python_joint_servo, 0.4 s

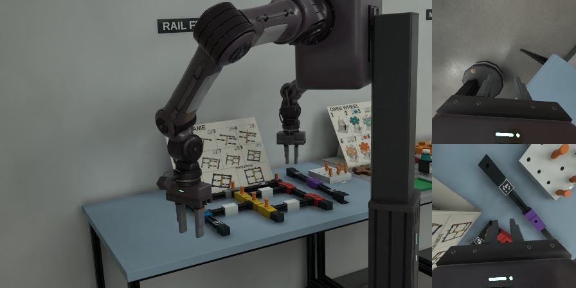R joints 27 72 -60 78 -55 -10 -11, 369 -490 100, 0 0 -100, -99 -17 0, 25. L joints 57 85 -99 111 -50 -17 10, 300 394 152, 0 0 -100, 98 -17 0, 44. Torso joints 900. Base. Camera -315 1323 602, 48 -85 -21, -87 -48 -6
right.servo_j([0.472, 1.250, -1.054, 1.365, -0.964, -0.172, -0.194])
right.gripper.move(0.025)
left.servo_j([0.992, 1.479, -1.730, 1.934, -0.876, -0.290, 0.180])
left.gripper.move(0.044)
torso.move(0.900)
base.move(0.000, 0.000, 0.000)

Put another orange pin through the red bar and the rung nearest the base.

right.servo_j([0.359, 1.381, -1.075, 1.289, -0.838, 0.009, -0.311])
left.servo_j([0.993, 1.478, -1.729, 1.933, -0.877, -0.289, 0.180])
